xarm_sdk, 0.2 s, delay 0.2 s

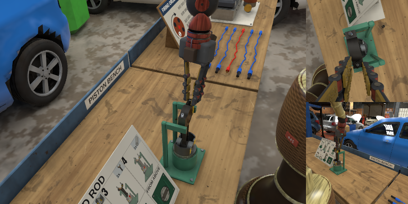R 566 -102 292, 13 15 -98, 58 -81 -5, 21. Base. Camera 845 473 814, -20 -73 -65, -95 30 -5
arm.set_servo_cartesian([566.1, -101.6, 292.4, -177.2, -11.2, 35.2])
arm.set_gripper_position(136)
base.move(0.0, 0.0, 0.0)

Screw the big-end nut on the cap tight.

arm.set_servo_cartesian([568.8, -103.0, 291.3, -186.7, -9.5, 82.7])
arm.set_gripper_position(53)
